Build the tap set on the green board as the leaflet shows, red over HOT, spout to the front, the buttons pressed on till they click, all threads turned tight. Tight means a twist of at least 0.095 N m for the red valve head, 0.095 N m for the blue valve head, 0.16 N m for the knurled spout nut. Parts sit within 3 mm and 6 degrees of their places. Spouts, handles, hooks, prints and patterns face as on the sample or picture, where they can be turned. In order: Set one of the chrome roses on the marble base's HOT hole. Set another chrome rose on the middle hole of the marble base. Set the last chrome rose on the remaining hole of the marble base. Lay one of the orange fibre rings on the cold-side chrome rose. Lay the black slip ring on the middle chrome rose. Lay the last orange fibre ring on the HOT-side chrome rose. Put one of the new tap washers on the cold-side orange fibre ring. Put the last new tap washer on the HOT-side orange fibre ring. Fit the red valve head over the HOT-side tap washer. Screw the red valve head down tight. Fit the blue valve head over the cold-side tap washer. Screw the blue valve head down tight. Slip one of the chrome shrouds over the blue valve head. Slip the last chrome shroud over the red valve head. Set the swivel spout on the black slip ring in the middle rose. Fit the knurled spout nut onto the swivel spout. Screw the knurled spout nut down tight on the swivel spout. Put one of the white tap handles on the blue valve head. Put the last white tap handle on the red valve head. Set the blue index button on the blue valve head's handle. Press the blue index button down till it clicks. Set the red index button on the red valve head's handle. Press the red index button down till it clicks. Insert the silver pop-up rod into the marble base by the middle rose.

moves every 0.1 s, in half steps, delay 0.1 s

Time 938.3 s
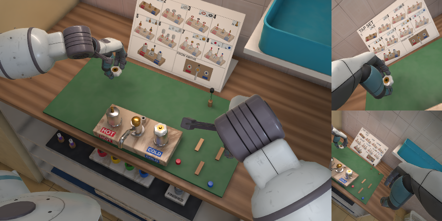C553 R538669355501600500537500593042t521527653i530589655m505590655e579654234 L455732465500600501450501413035t521470653i534415655m509413653e326688419

L502468391497538500500
L502468391497538500500
L502470391497538500500
L502474399497536500500t504482496i498512497
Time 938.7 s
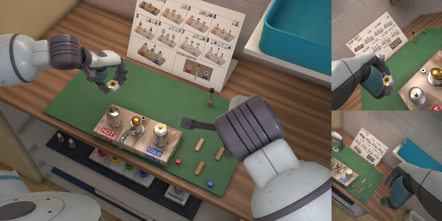C553 R538669354501600500537500593042t521527653i530589655m505590655e579654234 L455725442501600501429501430035t521470653i534415655m509413653e320685415

L503482414497530500500
L503496438498520501500
L501512467
L501516489497502500500e500504500
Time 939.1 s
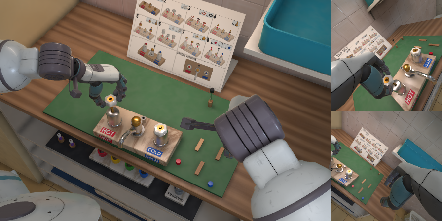C553 R538669354501600500537499593042t521527653i530589655m505590655e579654234 L455723426500600501417501444035t522470653i534415655m509414653e318684413

Le500506500
hold
hold
hold
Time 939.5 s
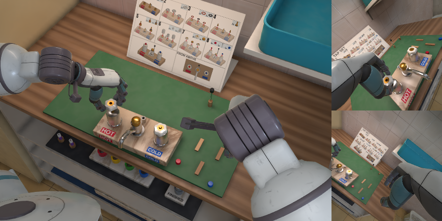C553 R538669355501600500537499593042t521527653i530589655m505590655e579654234 L455724426500600500417500444035t522470653i534415655m509414653e318685413

L500500500500494500500t505473492i497517495m500510497
L502502499500488500500t505466489i497520494m500513496
L502502499500484500500t505464488i497522493m499514495
L500504497500484500500
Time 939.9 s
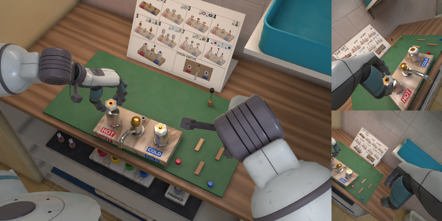C553 R538669355501600500537499593042t521527653i530589655m505590655e579654234 L455725426500600500420500440034t522469653i534415655m509414653e319685414

L500508497
L500514497
L500524500
L500530500
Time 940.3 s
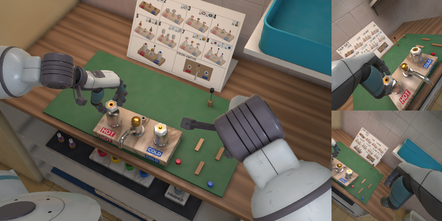C553 R538669354501600500537499593042t521527653i530589655m505590655e579654234 L455726425501600500424501435034t522469653i534415655m508414653e319685414

L500534500
L501530502
L500526503
L498524501
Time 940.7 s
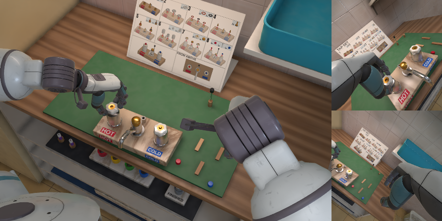C553 R538669354501600500537499593042t521527653i530589655m505590655e579654234 L456729425501600501424501435034t521469653i534416654m508415653e319685414

L500524500
L500524500
L498524501
L498524501
